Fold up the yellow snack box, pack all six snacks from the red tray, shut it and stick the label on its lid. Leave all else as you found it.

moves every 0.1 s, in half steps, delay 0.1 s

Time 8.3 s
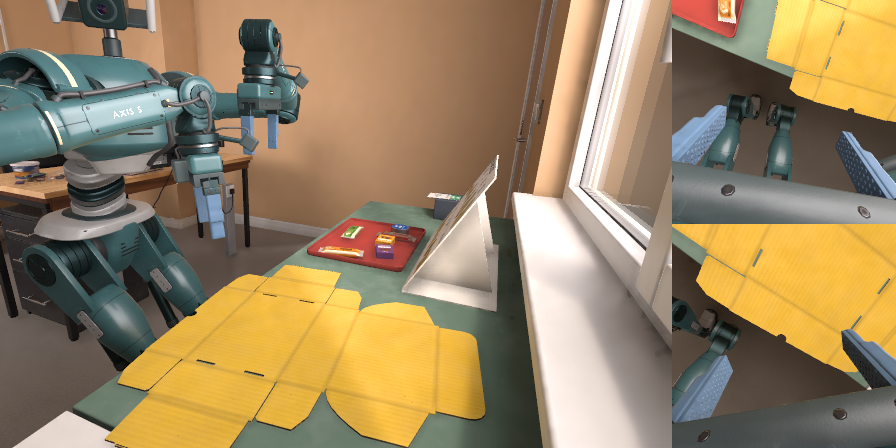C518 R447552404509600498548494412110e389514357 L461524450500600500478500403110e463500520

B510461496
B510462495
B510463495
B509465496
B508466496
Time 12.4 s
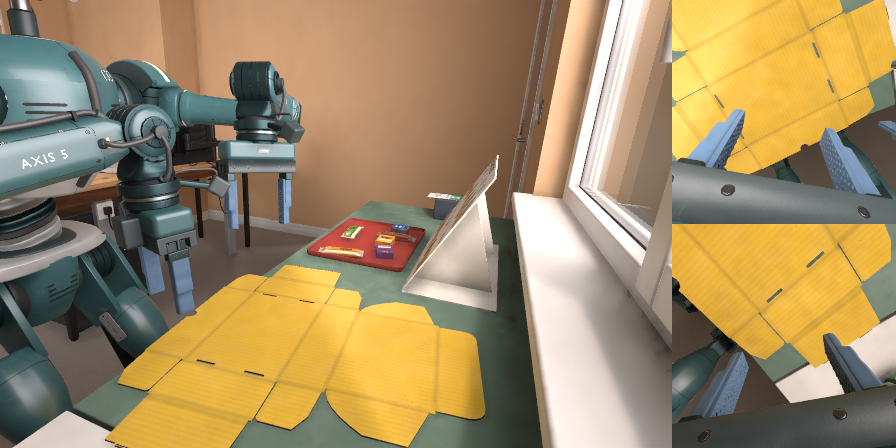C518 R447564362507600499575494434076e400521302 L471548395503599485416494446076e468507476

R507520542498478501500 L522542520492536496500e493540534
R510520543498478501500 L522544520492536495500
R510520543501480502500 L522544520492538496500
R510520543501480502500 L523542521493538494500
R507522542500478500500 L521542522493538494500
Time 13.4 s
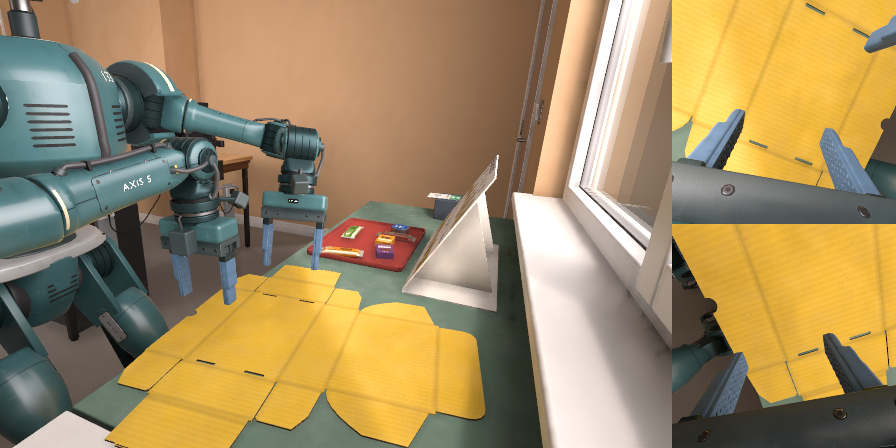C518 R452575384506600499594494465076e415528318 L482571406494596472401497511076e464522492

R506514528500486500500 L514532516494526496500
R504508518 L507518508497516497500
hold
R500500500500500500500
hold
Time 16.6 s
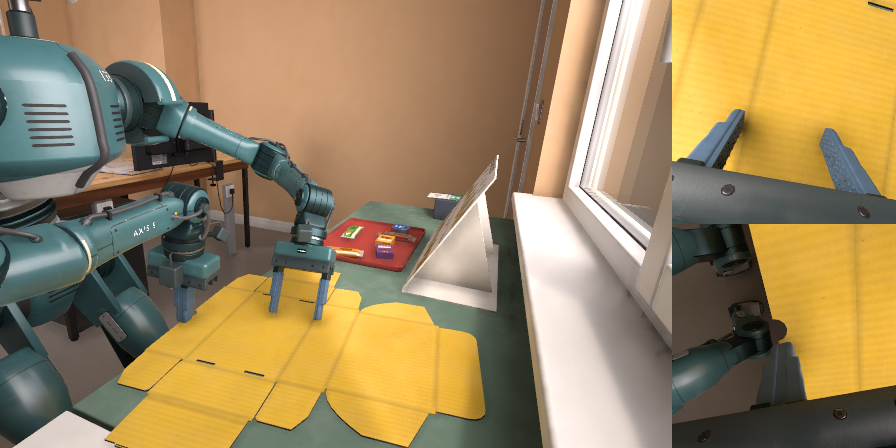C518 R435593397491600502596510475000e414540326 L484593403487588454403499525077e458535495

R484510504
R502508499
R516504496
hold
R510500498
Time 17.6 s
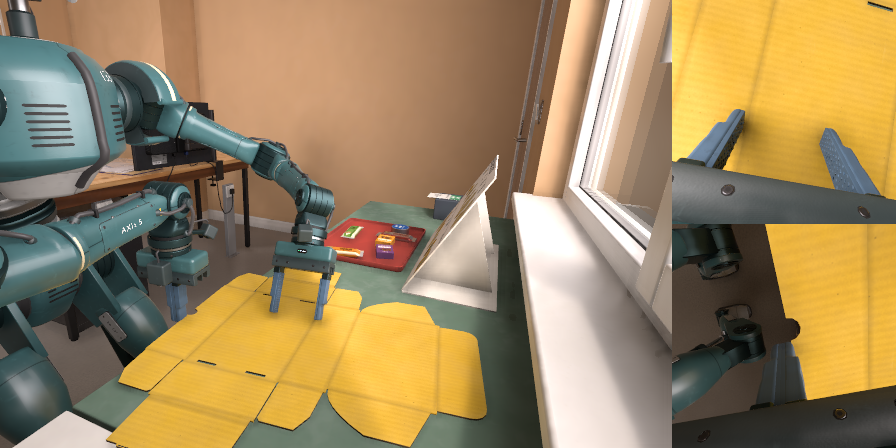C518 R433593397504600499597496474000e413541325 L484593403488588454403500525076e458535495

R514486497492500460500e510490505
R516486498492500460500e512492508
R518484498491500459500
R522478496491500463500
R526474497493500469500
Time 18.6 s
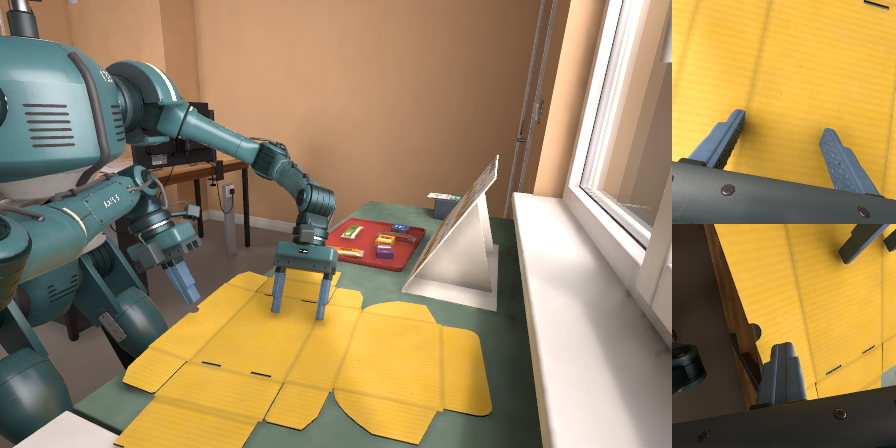C518 R442583395542590488587457477000e418535327 L485593403488588454403500525076e459535495

R549490488509498531500
R555500486506500523500
R558510485505500513500
R555520486501500502500
R547526489499500492500
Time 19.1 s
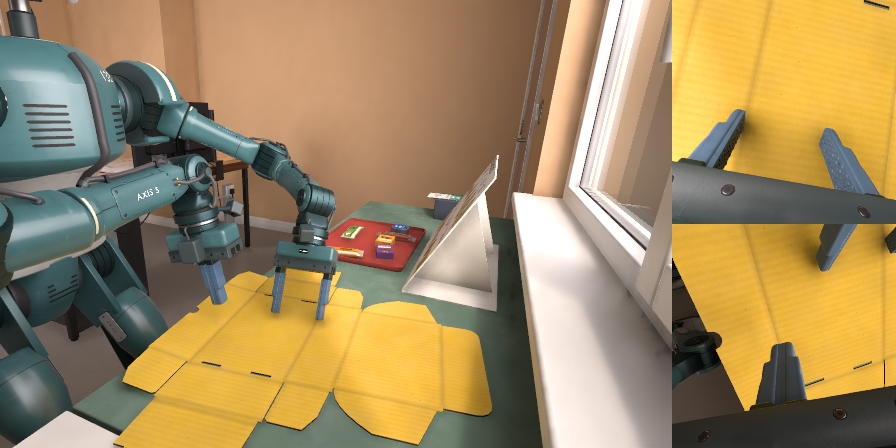C518 R455582391520598495595479475000e418531324 L485593403488588454403500525076e459535495

R530520493
hold
hold
hold
hold
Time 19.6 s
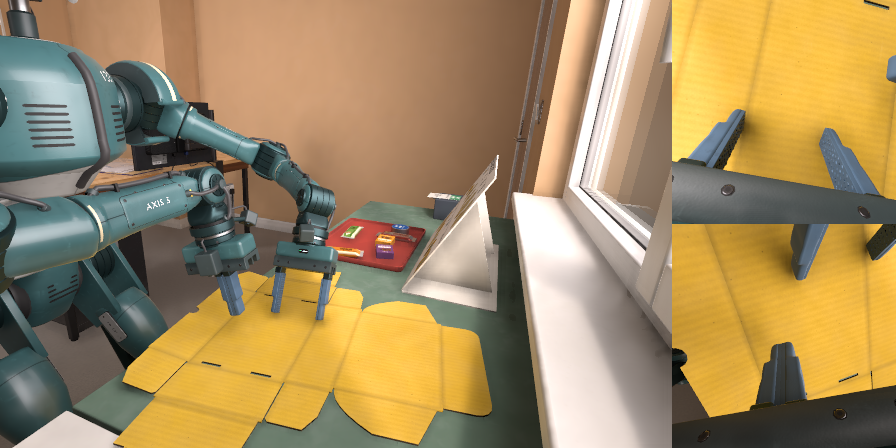C518 R462585390524597494594476475000e418532325 L485593403488588454403500525076e459535495

hold
R500502500
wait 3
R467500508499498498500
R431500515
R406500522499498496500e490512495
R401502521499498496500e492514503
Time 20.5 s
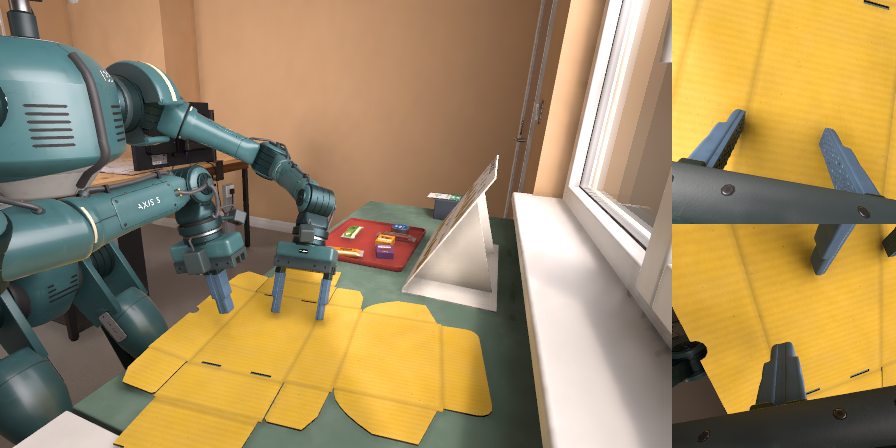C518 R454585392525597494594475476000e417533324 L485593403488588454403500525076e459535495

R410514522499498496500
R433530516499500496500
R457540511499500496500
R474540505499500496500
R494532500
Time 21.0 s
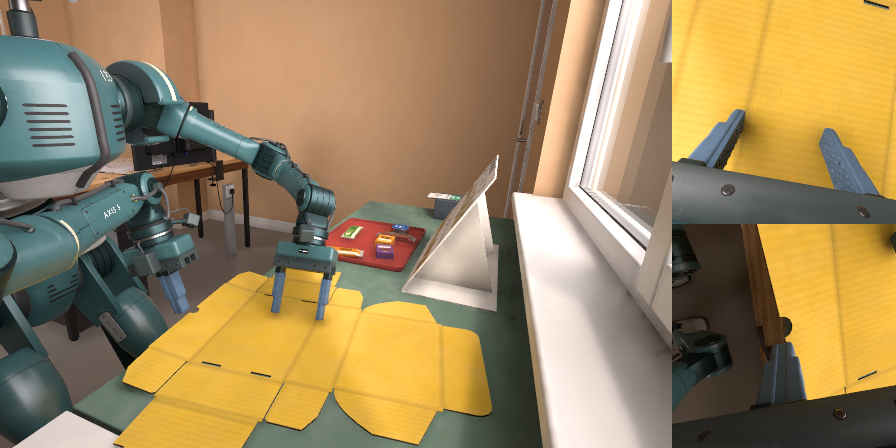C518 R434590396529595493593470477000e415539326 L485593403488588454403500525076e458535495

R511520496499500498500
R521504494498500490500
R522490496496500482500
R519480495496500482500
R523474494496500482500
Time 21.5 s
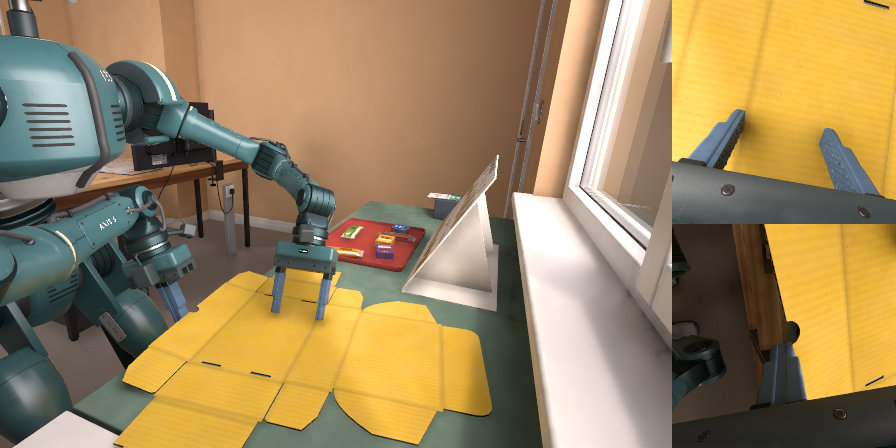C518 R435593396536593491590463478000e414541326 L485593403488588454403500525075e458535494

R526474495497500480500
R528476494496502478500
R536474493498500490500
R543470490500500504500
R551472488503500520500
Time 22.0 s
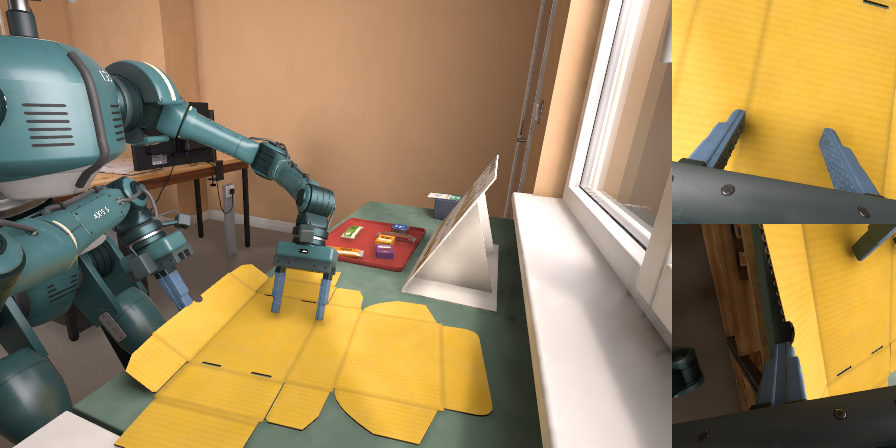C518 R439587395548587489585451479000e415539327 L485593403488588454403500525075e458535494

R551478488507500530500
R553484487508500533500
R555490486509500531500
R560500484506500523500
R565510485505500513500e510484503
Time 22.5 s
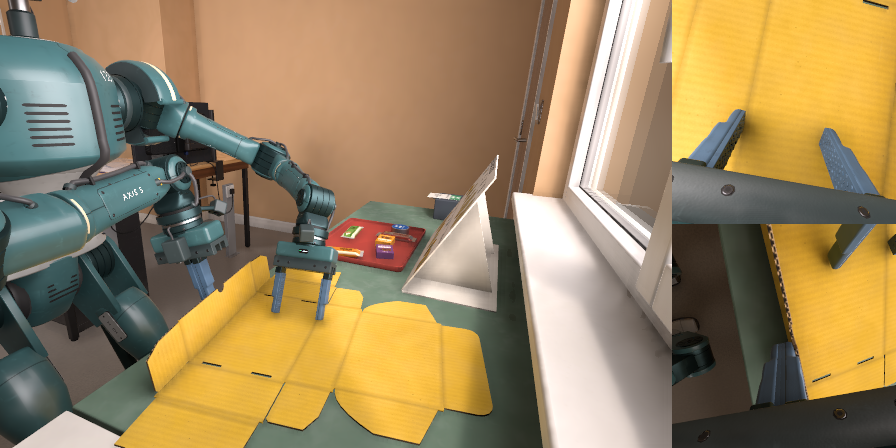C518 R450581392526596494594473477000e417532324 L485593403488588454403500525075e459535494

R560522484501500502500
R553526487497500492500
R535518491
hold
hold
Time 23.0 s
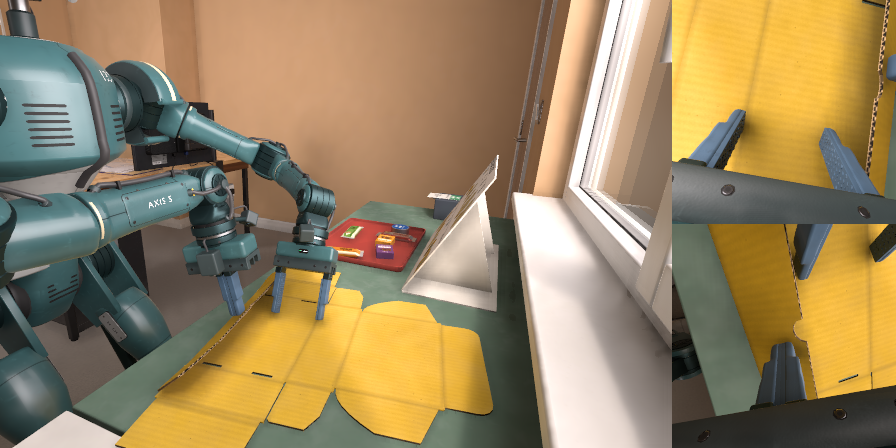C518 R462585390522597494595477477000e419531325 L485593403488588454403500525075e458535494

hold
R509502497501502497500
hold
hold
hold
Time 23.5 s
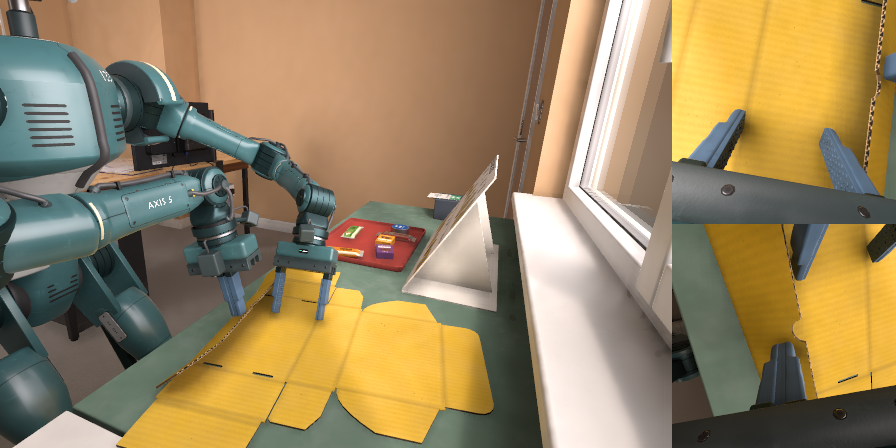C518 R462585390523597495594477477000e419531325 L485593403488588454403500525075e459535494

R482486492499500498500
R452472486499498496500
R424482473498498494500
R415502461499500492500
R424520443499500492500
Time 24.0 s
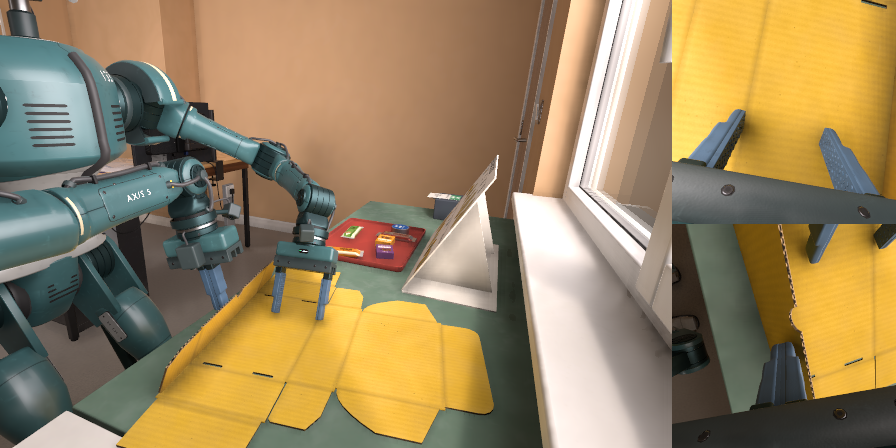C518 R453581387526597494594474478000e415530320 L485593403488588454403500525075e459535494

R439530427497500491500
R458536415497500491500
R474540413498500490500
R504534418497500486500
R529522428495504487500
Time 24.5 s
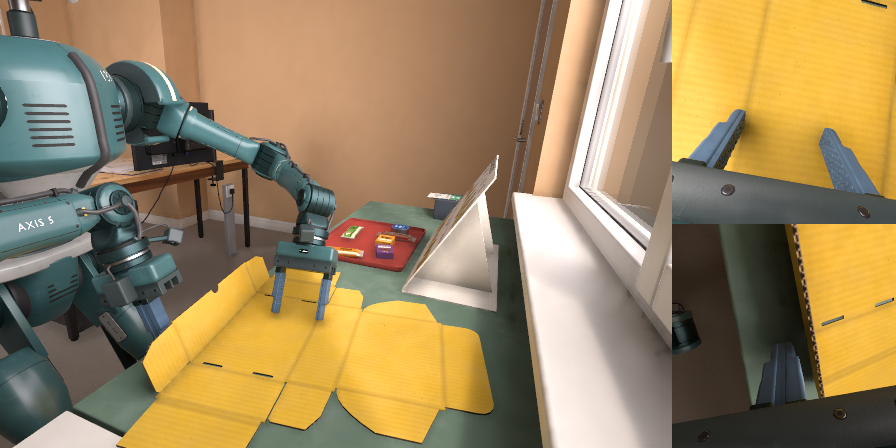C518 R439589368534594492591465478000e395530303 L485593403488588454403500525075e459535494

R541512451499516496500e490486491
R542506476503526509500
R541502491508530521500
R537500497510528526500
R535500502513526529500
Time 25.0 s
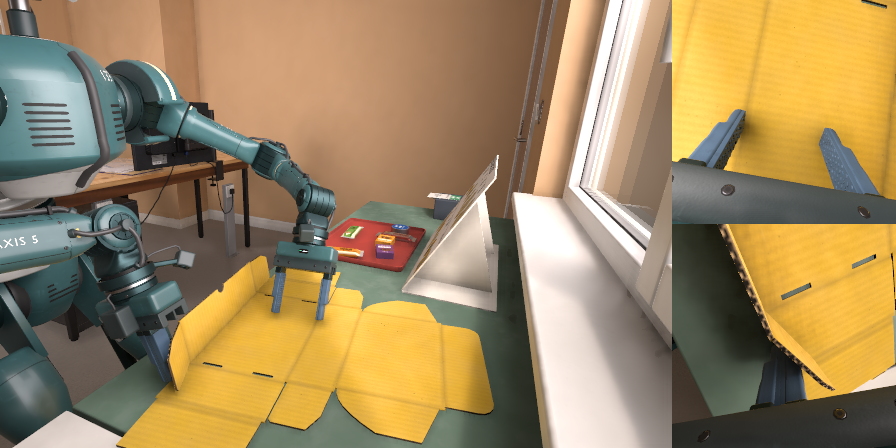C518 R447592357531594488587467465000e393528300 L485593403488588454403500525075e458535494

R531500510516522531500
R529500515517520530500
R528500517517520530500
R523502517519520529500
R520502518520520527500
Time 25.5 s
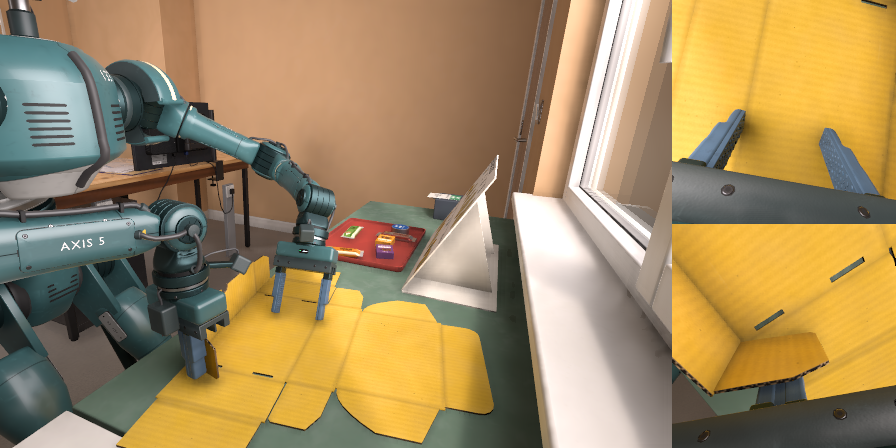C518 R455591360504600498583496444000e402528307 L485593403488588454403500525075e458535494

R518502521520522527500
R517502524522522526500
R514502527522522524500
R511502530521524522500
R508500540520528518500
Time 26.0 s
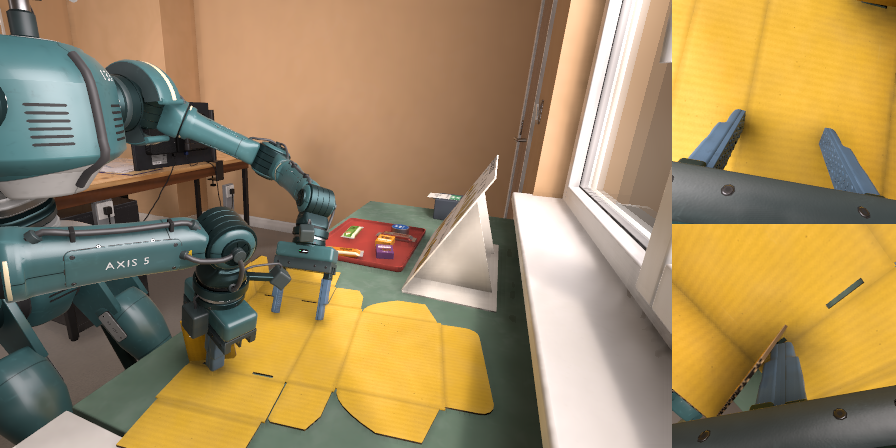C518 R459592365482597519568526432000e408531313 L485593403488588454403500525075e458535494

R501500544518532515500
R494500547509536507500
R488500543500536500500
R485500533492530495500e490500489
R489500523485526493500e497492491
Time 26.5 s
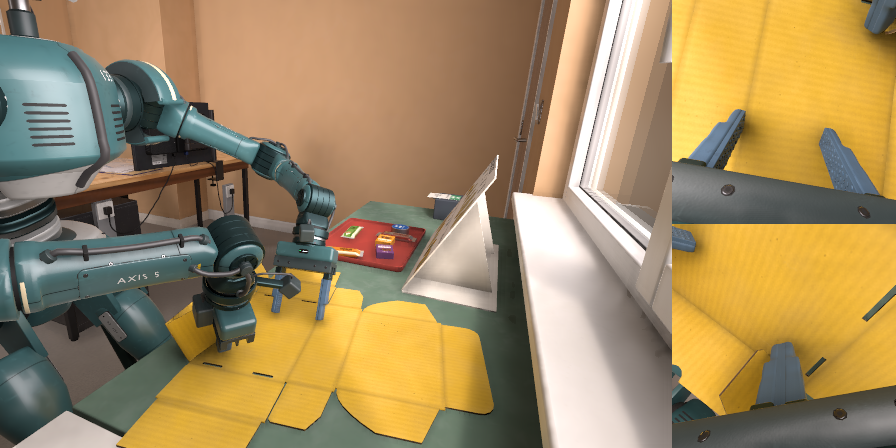C518 R459591376481592535543540419000e408536315 L485593403488588454403500525075e458535494

R508498505480520492500
R530496489478518493500
R546496474476518494500
R553498470472520493500
R553498465470520494500
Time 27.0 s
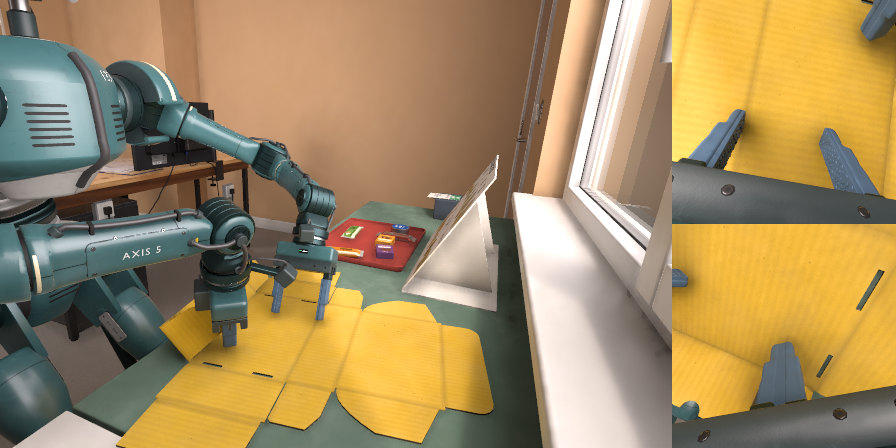C518 R463591376493598521529522407000e410533316 L485593403488588454403500525075e458535494

R556496460472522493500
R555496441477526496500
R554498420484530497500
R553498406489532498500
R549498401491532499500
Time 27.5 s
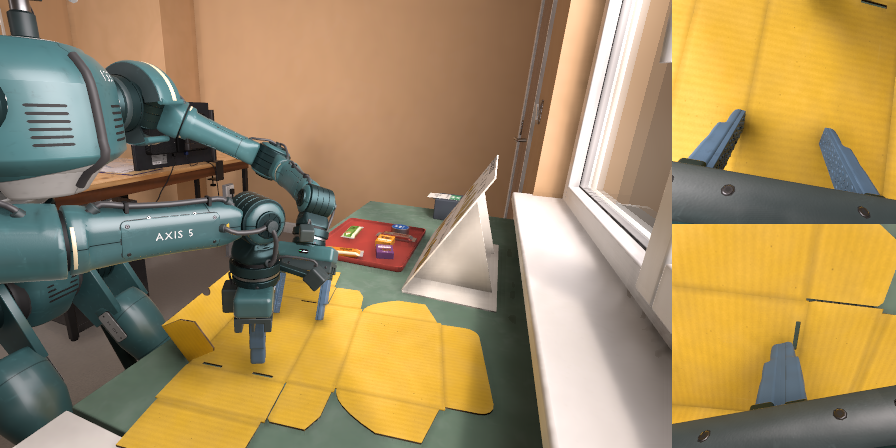C518 R476589363499600500508500400000e416528320 L485593403488588454403500525075e458535494

R546500400494532500500
R544502405494532500500e509482501
R536516429496524500500
R523530458496514500500
R510536481498506501500
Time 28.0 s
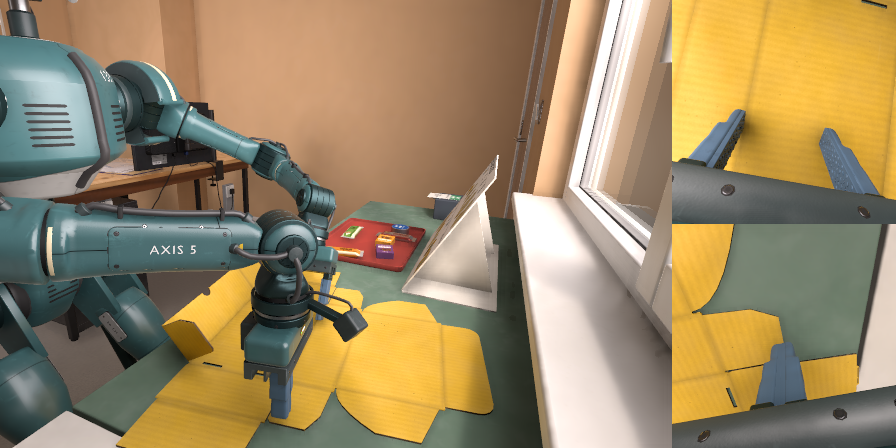C518 R487589340499600494481494402000e418525320 L485593403488588454403500525075e459535494

R504528494
hold
hold
R501510508
R501506515500500500500
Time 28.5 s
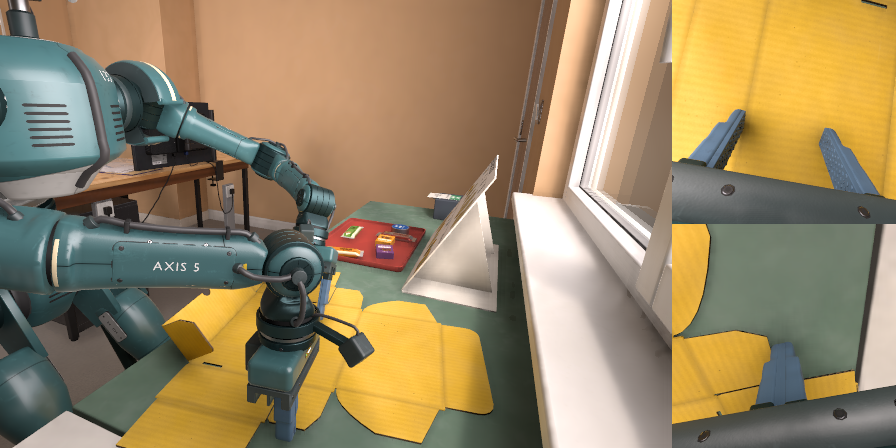C518 R488593337499600493477493403000e418527322 L485593403488588454403500525075e459535494

R502506523
R503506526
R503506526
R503506526
R503500525
